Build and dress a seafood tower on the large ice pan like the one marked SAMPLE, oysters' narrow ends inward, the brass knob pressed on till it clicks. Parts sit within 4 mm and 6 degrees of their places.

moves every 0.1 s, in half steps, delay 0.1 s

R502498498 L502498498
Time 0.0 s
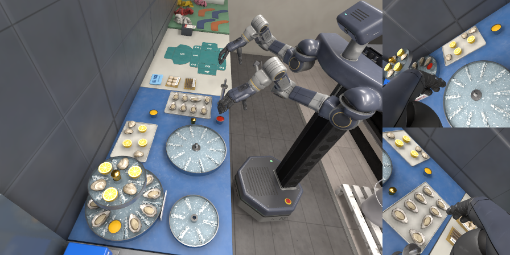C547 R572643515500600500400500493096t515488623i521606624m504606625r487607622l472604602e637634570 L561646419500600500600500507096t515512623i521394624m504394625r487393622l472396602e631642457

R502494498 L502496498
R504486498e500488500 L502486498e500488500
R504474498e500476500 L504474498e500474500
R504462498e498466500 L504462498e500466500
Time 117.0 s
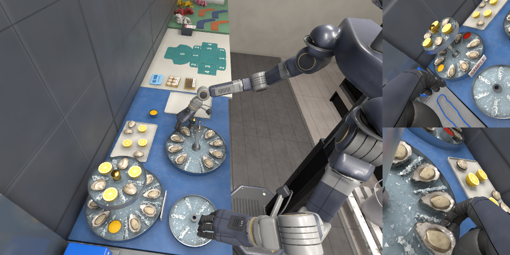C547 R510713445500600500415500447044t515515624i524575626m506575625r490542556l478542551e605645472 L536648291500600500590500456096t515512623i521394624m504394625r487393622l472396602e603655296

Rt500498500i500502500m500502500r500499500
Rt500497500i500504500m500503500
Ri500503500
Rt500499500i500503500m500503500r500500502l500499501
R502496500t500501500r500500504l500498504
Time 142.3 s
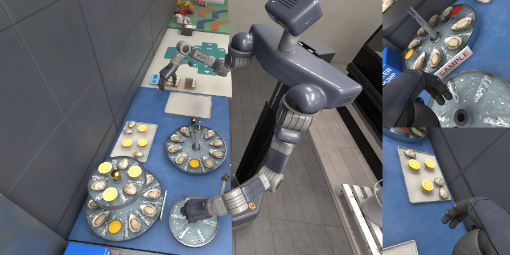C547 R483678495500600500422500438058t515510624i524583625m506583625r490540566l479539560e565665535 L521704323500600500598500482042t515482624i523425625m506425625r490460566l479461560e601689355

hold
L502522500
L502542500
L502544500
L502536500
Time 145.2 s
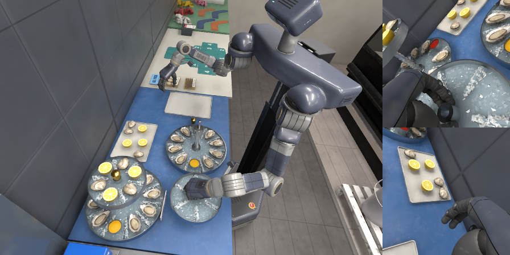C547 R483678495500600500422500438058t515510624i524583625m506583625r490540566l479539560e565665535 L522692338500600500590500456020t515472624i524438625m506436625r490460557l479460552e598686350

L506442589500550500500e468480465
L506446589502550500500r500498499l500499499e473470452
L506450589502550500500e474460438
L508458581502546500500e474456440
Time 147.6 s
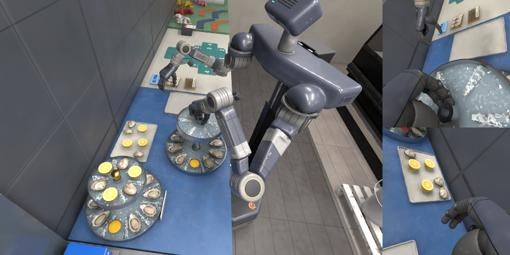C547 R483678495500600500422500438058t515510624i524583625m506583625r490540566l479539560e565665535 L526654408500600500544500410020t516472624i524438625m506436625r490457556l478458551e561651328

L505506548500498502500
L505504527
L504500509
hold
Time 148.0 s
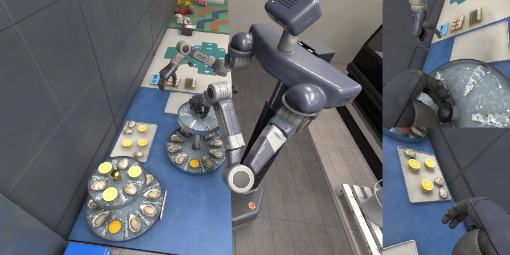C547 R483678496500600500422500438058t515510624i524583625m506583625r490540566l479539560e565665535 L526656418499600499546499411020t516472624i524438625m506436625r490457556l478458551e554650334

L502496498
hold
L502498498
L502506498500502500500t503473490m500512495
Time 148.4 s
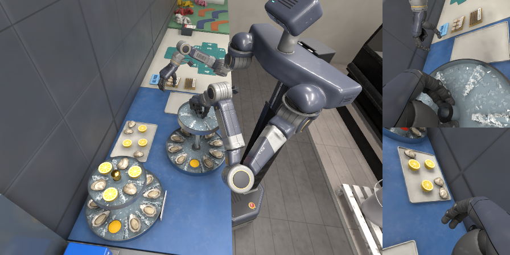C547 R483678495500600500422500438058t515510624i524583625m506583625r490540566l479539560e565665535 L526656418499600499546500411020t516472624i524438625m506436625r490457556l478458551e554650334

L502512498500504498500
L502510498500504498500
L504508499
L504508499
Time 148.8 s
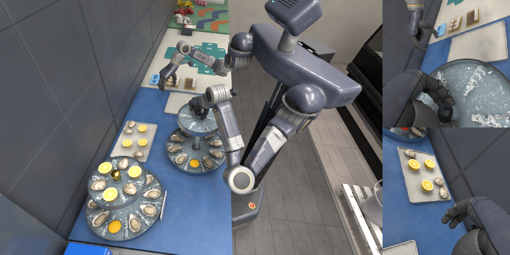C547 R483678495500600500422500438058t515510624i524583625m506583625r490540566l479539560e565665535 L526659418500600499543499410020t515472624i524438625m507436625r490457556l478458551e555652334

L502508498
hold
hold
hold
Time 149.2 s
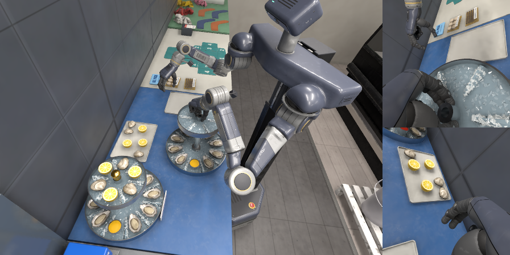C547 R483678495500600500422500438058t515510624i524583625m506583625r490540566l479539560e565665535 L526660418500600499543499410020t515472624i524438625m507436625r490457556l478458551e556653334

L502512498498498502500
L502528500
L504532501500498500500
L504530499
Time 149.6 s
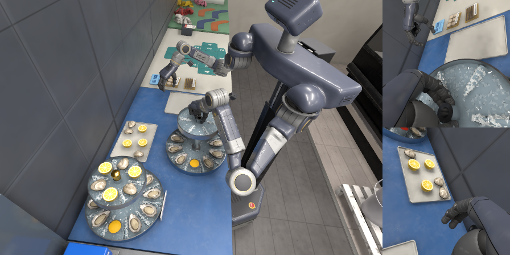C547 R483678496500600500422500438058t515510624i524583625m506583625r490540566l479539560e565665535 L526664418500600498544498410020t515472624i524438625m507436625r490457556l478458551e558655334

L502524498e515514495
L502516498e511508494
R502498498 L502510498e509506498
L502508498t502479493i498511496m499509496e506506499
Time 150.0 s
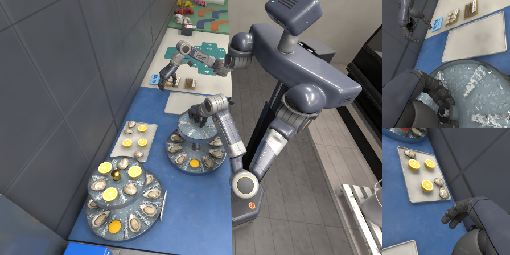C547 R483678495500600500422500438058t515510624i524583625m506583625r490540566l479539560e565665535 L526670418500600499545499411020t515472624i524438625m507436625r490457556l478458551e561659334

L502504498t501493498i499504499m500503499e504504499
L502500498t500501500i500499500m500499500e502502498
Lt500502500i500498500m500498500e500500498
Lt500502500i500497500m500497500
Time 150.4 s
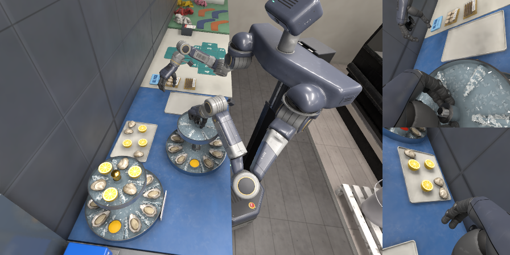C547 R483678495500600500422500438058t515510624i524583625m506583625r490540566l479539560e565665535 L526672418500600499545499411024t515474624i524436625m507434625r490457556l478458551e562660334

Lt500503500i500496500m500496500
Lt500505500i500493500m500495500r500500503l500502504
Lt500504500m500496500r500501504l500501503
Lt500501500r500502507l501502505
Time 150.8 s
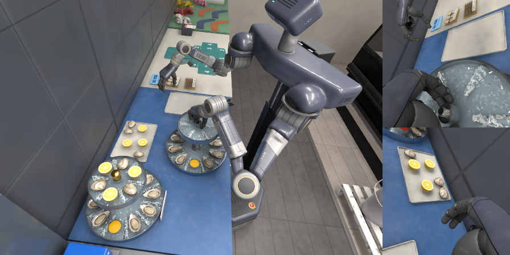C547 R483678495500600500422500438058t515510624i524583625m506583625r490540566l479539560e565665535 L526672418500600499545499411034t515478624i524430625m507429625r490457558l478459553e562660334

L504494499r500501504l501500503
L504484499r500499503l500500503
L502468500r500500502l500500502
L502454500r500500502
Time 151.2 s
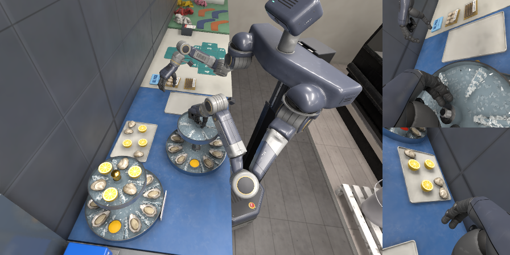C547 R483678495500600500422500438058t515510624i524583625m506583625r490540566l479539560e565665535 L526669418500600499545499411036t515479624i524428625m507428625r490458563l478460557e561659334

L502450498l500500501
L504452499r500501501l501500501
L504464499r500501501
L502478498
